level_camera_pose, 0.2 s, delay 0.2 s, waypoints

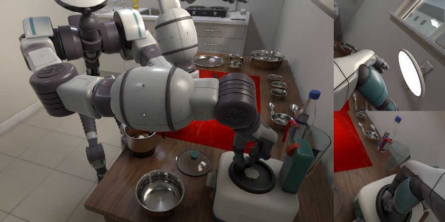R 214 451 420, -9 100 -3, 94 9 33, 5, tips 21 40 153, 24 77 155, 8 55 90. L 238 81 812, 80 23 -56, -57 0 -82, 119, tips 21 13 152, 30 -130 154, 6 -130 154. Camera 595, -1 55 83, 100 2 0
R554613355491600497594509533005t500500500i500500500m500500500 L559520453580523444443500418119t500500500i500500500m500500500

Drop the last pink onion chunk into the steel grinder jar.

R553613356488599496595513527006i500501500m500500501
